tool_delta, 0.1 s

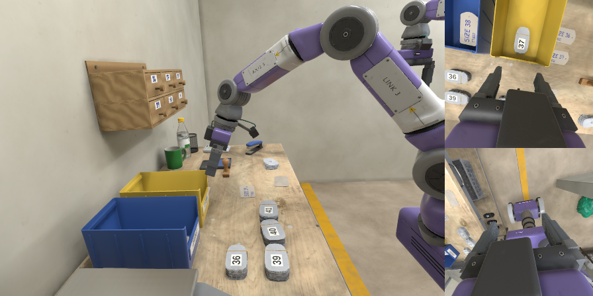R 597 105 856, 0 100 0, 100 0 -9, 94. L -49 273 714, -34 94 3, 8 0 100, 71. Camera 1320, -2 29 96, 100 7 0

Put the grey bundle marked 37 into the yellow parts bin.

R500500500 L490501482500499500500
